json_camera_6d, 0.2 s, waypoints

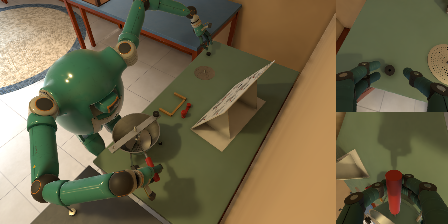R -44 237 883, 39 12 92, -72 66 22, 9, tips 0 -11 145, 12 11 147, -12 19 147. L 259 -428 1474, 52 69 50, -40 72 -57, 41, tips 0 30 146, 12 -29 147, -12 -28 147. Base. Camera 967, -2 -62 -78
{"right": {"position": [-0.044, 0.237, 0.883], "rotation": [0.575, 0.746, -0.338, -0.722, 0.656, 0.220], "gripper": 0.009, "thumb": [0.000, -0.011, 0.145], "index": [0.012, 0.011, 0.147], "middle": [-0.012, 0.019, 0.147]}, "left": {"position": [0.259, -0.428, 1.474], "rotation": [0.751, -0.097, -0.653, -0.401, 0.719, -0.568], "gripper": 0.041, "thumb": [0.000, 0.030, 0.146], "index": [0.012, -0.029, 0.147], "middle": [-0.012, -0.028, 0.147]}, "base": [0.000, 0.000, 0.000]}

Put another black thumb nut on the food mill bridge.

{"right": {"position": [-0.045, 0.236, 0.882], "rotation": [0.568, 0.749, -0.341, -0.725, 0.651, 0.224], "gripper": 0.000, "thumb": [0.000, -0.007, 0.144], "index": [0.012, 0.007, 0.145], "middle": [-0.012, 0.013, 0.145]}, "left": {"position": [0.265, -0.415, 1.486], "rotation": [0.863, 0.094, -0.496, -0.401, 0.724, -0.561], "gripper": 0.041, "thumb": [0.000, 0.030, 0.146], "index": [0.012, -0.029, 0.147], "middle": [-0.012, -0.029, 0.147]}, "base": [0.001, 0.000, 0.000]}
